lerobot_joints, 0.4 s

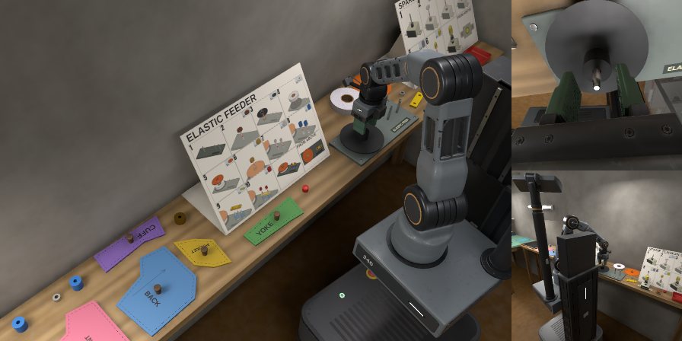R joints 111 12 119 0 49 -29, -72 -352 879, 0 0 -100, -99 -14 0, 43. Torso joints 398. Base. Camera 826 333 1906, -39 -53 -75, -81 58 0
{"j1.pos": 110.7, "j2.pos": 11.6, "j3.pos": 119.5, "j4.pos": 0.1, "j5.pos": 48.9, "j6.pos": -28.8, "grip.pos": 46, "t1.pos": 397.9, "forward.pos": 0.0, "left.pos": 0.0, "turn_left.pos": 0.0}

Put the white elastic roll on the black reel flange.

{"j1.pos": 111.9, "j2.pos": 15.0, "j3.pos": 109.4, "j4.pos": 0.1, "j5.pos": 55.6, "j6.pos": -30.0, "grip.pos": 89, "t1.pos": 397.9, "forward.pos": -0.1, "left.pos": 0.0, "turn_left.pos": 0.0}
